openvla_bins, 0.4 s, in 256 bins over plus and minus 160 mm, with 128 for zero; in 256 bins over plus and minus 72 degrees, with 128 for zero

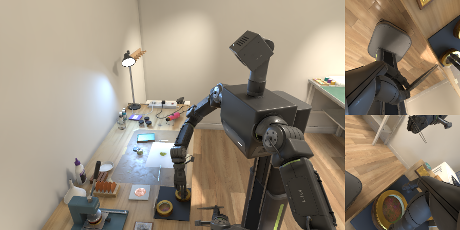R 54 398 1154, 2 89 46, 8 46 -89, 81, tips 13 -11 103, 20 88 105, 5 90 105, -8 33 55, -18 33 50. L 186 401 924, 11 -45 89, -19 -88 -43, 2, tips 12 -32 105, 20 -47 105, 5 -46 105, -8 -34 52, -18 -33 47. Base. Camera 1693, -3 -89 -46

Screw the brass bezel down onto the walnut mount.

128 128 128 127 74 101 255 128 128 128 128 128 128 128 128 128 128 128 128 128 128 128 128 128 128 128 128 128 0 128 128 128 128 128 128 128 128 128 128 128 128 128 128 128 128 128 128
